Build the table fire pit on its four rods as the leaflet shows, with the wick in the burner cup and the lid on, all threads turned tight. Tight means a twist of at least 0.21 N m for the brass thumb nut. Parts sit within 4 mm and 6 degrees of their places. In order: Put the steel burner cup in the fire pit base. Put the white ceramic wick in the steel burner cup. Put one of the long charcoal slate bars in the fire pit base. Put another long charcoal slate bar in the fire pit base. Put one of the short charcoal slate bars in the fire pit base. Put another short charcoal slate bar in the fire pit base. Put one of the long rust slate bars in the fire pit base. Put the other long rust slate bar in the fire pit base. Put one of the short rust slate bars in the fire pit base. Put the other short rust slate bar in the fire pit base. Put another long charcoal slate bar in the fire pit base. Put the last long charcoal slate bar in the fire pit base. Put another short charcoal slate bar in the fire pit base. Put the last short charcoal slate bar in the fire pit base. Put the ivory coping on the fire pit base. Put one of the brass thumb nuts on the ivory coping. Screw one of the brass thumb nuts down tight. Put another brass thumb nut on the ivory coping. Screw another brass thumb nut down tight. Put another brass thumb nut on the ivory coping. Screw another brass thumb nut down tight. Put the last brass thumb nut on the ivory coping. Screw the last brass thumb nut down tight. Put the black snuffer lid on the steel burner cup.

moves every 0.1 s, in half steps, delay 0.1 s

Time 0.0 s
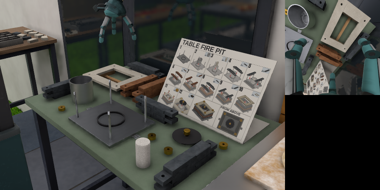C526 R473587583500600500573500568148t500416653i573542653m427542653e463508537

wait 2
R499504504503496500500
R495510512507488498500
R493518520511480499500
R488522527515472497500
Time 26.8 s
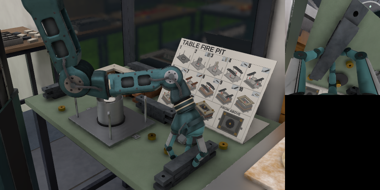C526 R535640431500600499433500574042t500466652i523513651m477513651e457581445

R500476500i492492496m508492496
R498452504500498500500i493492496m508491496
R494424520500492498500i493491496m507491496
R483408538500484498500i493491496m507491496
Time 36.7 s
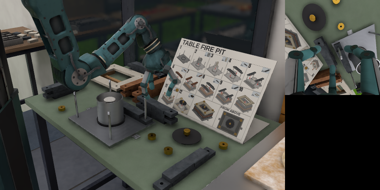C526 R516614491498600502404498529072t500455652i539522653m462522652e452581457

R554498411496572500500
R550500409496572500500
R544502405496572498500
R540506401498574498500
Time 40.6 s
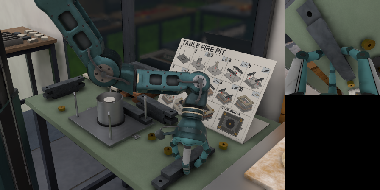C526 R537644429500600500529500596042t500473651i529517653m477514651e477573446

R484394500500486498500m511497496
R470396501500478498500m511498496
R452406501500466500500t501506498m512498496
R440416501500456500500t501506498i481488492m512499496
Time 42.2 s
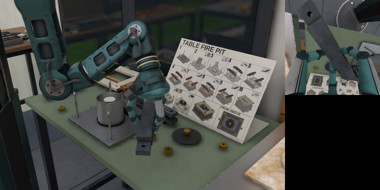C526 R509609431500600500459500591042t500473651i529517653m477513651e443583445

Rt501506498i481488492m512503497 B495500515
Rt501506498i481488492m512502497 B492500528
R496494502t501506498i481488492m512502497 B489500540
Rt501505498i481488491m512502496 B486499550
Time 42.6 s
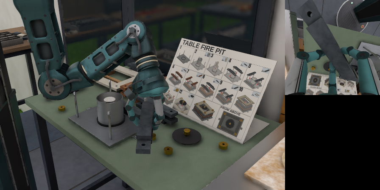C526 R508609434500600500455500590042t500473651i529517653m477513651e442583446

R498496504t501505498i481488491m512502496 B483499559
Rt501506498i481488491m512502497 B481499567
Rt501506498i481487491m511503497 B479499573
Rt501506498i481487491m511503497 B477498578
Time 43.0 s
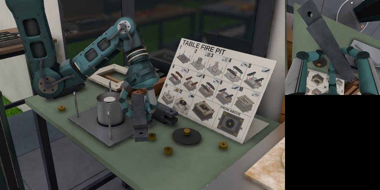C526 R501609449500600500442500581042t500473651i529517653m477513651e434583450

Rt501505498i481487491m512503497 B476498581
Rt501505498i481487491m512503497 B476498582
Rt501506498i481487491m512503497 B477498582
Rt501506498i481487491m512503497 B477498581
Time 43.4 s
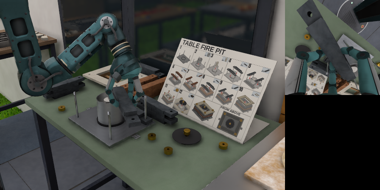C526 R488609467500600500424500566042t500473651i529517653m477513651e423583452

Rt501506498i481487491m512503497 B478498577
Rt501505498i481487491m512503497 B479498571
Rt501505498i481487491m511503497 B481498565
Rt501505498i481487491m511503497 B483499557
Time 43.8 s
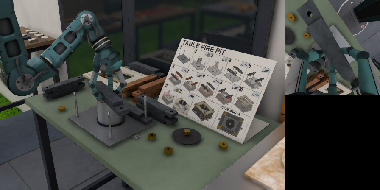C526 R472609481500600500412500547042t500473651i529517653m477513651e412583452

Rt501506498i481487491m511503497 B486499547
Rt501506498i481487491m511503497 B489499537
R503496500t501506498i481487491m511503497 B492499527
Rt501505498i481487491m511503497 B496499515
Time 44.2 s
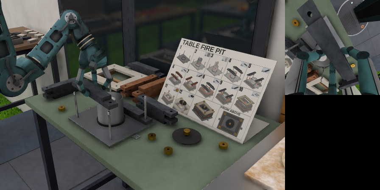C526 R460609488500600500406500534042t500473651i529517653m477513651e405583450

R501496499t501505498i481487491m511503497
Rt501505498i481487491m511503497
Rt501506498i481487491m511503497
Rt501506498i481487491m511503497
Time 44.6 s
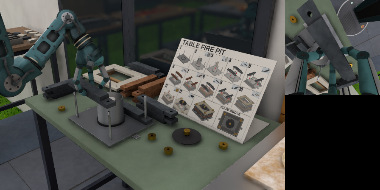C526 R458609488500600500405500531042t500473651i529517653m477513651e404583450

Rt501505498i480487491m511503497
R499496499t501505498i480487491m511503497
Rt501505498i480487491m511503497
Rt501506498i481487491m511503497
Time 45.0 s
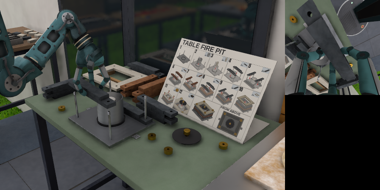C526 R459609489500600500405500531042t500473651i529517653m477513651e404583450

Rt501506498i481487491m511503497
R500496500t501506498i480487491m511503497
Rt501505498i480487491m511503497 B500500500
R497504503500498500500t501505498i480487491m511503497
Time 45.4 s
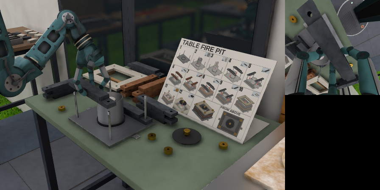C526 R459609489500600500405500531042t500473651i529517653m477513651e404583450

R494514506500496500500t501505498i480487491m511503497
R494522506t501506498i481487491m511503497
R497520503500498500500t501506498i481487491m511503497
R499512501500498500500t501506498i480487491m511503497
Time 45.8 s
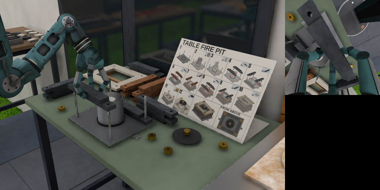C526 R458613490500600500404500529042t500473651i529517653m477514651e403583449

Rt501505498i480487491m511503497
Rt501505498i480487491m511503497
Rt501505498i480487491m511503497
Rt501506498i480487491m511503497
R500494500t501506498i480487491m511503497
Rt501506498i480487491m511503497
R500500500t501505498i480487491m511503497
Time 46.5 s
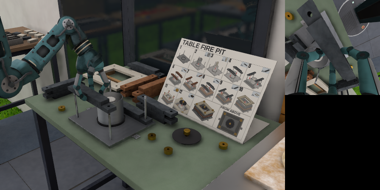C526 R458614490500600500404500529042t500473651i529517653m477514651e402583448

R500508500t501505498i480487491m511503497
R499512499t501505498i480487491m511503497
R499512499t501506498i480487491m511503497
R500508500t501505498i480487491m511503497
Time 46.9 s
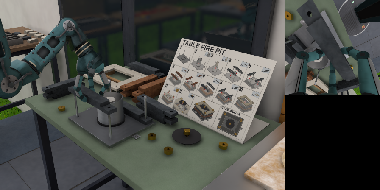C526 R458616490500600500404500529042t500473651i529517653m477514651e402583448

Rt501505498i480487491m511503497
Rt501505498i480487491m511503497
Rt501506498i480487491m511503497
Rt501506498i480487491m511503497
Rt501505498i480487491m511503497
R500494500t501505498i480487491m511503497
Rt501505498i480487491m511503497
Rt501505498i480487491m511503497
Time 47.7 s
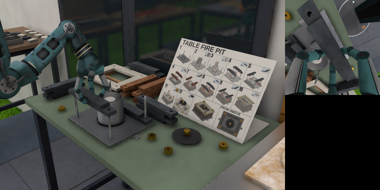C526 R458617490500600500404500529042t500473651i529517653m477514651e402583447

Rt501505498i480487491m511503497
Rt501505498i480487491m511503497
Rt501506498i480487491m511503497
R500498500t501506498i480487491m511503497
R500502500t501505498i480487491m511503497
R500506500t501505498i480487491m511503497
R500508500t501505498i480487491m511503497
R500506500t501505498i480487491m511503497
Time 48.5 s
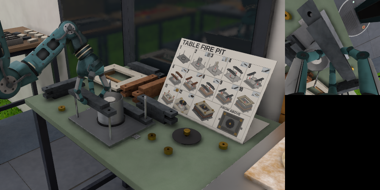C526 R458618490500600500404500529042t500473651i529517653m477514651e401583447

Rt501505498i480487491m511503497
Rt501505498i480487491m511503497
Rt501505498i481487491m511503497
Rt501505498i481487491m511503497
Rt501505498i481487491m511503497
R497498497t501505498i481487491m511503497
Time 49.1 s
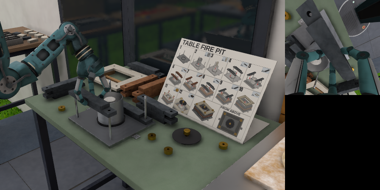C526 R458619490500600500404500529042t500473651i529517652m477513651e401583447

R497496497t501505498i481487491m511503497
R500498497t501505498i481487491m511503497
R506496500t501505498i481487491m511503497
R506494503t501505498i481487491m512503497
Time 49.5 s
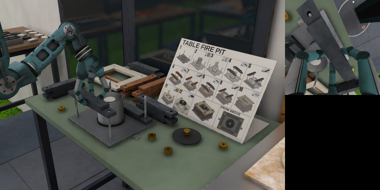C526 R458619490500600500404500529042t500473651i529517652m477514651e401583447

R504494504t501505499i481487491m512502497
R500494506t501505499i480487491m512503497
R498494504t501505498i480487491m511503497
R497494503t501505498i480487491m511503497
